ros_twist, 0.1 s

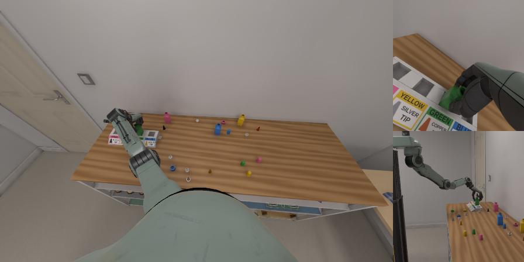R 696 483 104, 0 0 -100, 100 -2 0, 37, tips 21 26 149, 30 82 150, 7 82 150, -13 52 68. Base. Head 5 50. Camera 106 6 818, 64 5 -77, 8 -100 0

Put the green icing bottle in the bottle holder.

twist: {linear: {x: -0.001, y: 0.000, z: -0.055}, angular: {x: 0.04, y: 0.00, z: -0.40}}
gripper: {position: 0.022}
thumb: {thumb_x: 0.000, thumb_y: 0.000, thumb_z: 0.000}
index: {index_x: 0.000, index_y: 0.000, index_z: 0.000}
middle: {middle_x: 0.000, middle_y: 0.000, middle_z: 0.000}
ring: {ring_x: 0.000, ring_y: 0.000, ring_z: 0.000}
cmd_vel: {linear: {x: 0.000, y: 0.000}, angular: {z: 0.00}}
head: {pan: 0.00, tilt: 0.00}
